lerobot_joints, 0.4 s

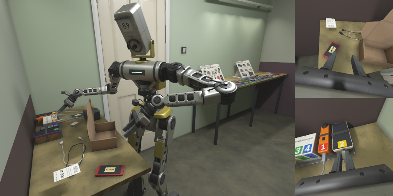R joints -38 37 58 82 -103 43 -35, 242 -713 57, 70 -34 -63, -44 -90 0, 12. L joints 60 70 -85 139 -145 40 41, 383 119 154, 54 -54 -64, -71 -71 0, 46. Torso joints 439. Base. Camera 892 573 523, -80 -52 -29, -53 85 -3
{"right_j1.pos": -37.8, "right_j2.pos": 37.0, "right_j3.pos": 57.5, "right_j4.pos": 81.5, "right_j5.pos": -102.7, "right_j6.pos": 43.0, "right_j7.pos": -35.2, "right_grip.pos": 11, "left_j1.pos": 60.0, "left_j2.pos": 69.6, "left_j3.pos": -84.9, "left_j4.pos": 138.7, "left_j5.pos": -144.8, "left_j6.pos": 39.6, "left_j7.pos": 41.3, "left_grip.pos": 42, "t1.pos": 439.2, "forward.pos": 0.0, "left.pos": 0.0, "turn_left.pos": 0.0}

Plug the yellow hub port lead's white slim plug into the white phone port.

{"right_j1.pos": -36.1, "right_j2.pos": 38.8, "right_j3.pos": 56.2, "right_j4.pos": 79.4, "right_j5.pos": -102.9, "right_j6.pos": 42.6, "right_j7.pos": -35.1, "right_grip.pos": 0, "left_j1.pos": 60.1, "left_j2.pos": 69.2, "left_j3.pos": -84.9, "left_j4.pos": 138.5, "left_j5.pos": -144.6, "left_j6.pos": 39.8, "left_j7.pos": 41.3, "left_grip.pos": 42, "t1.pos": 439.2, "forward.pos": -0.1, "left.pos": 0.1, "turn_left.pos": 0.0}
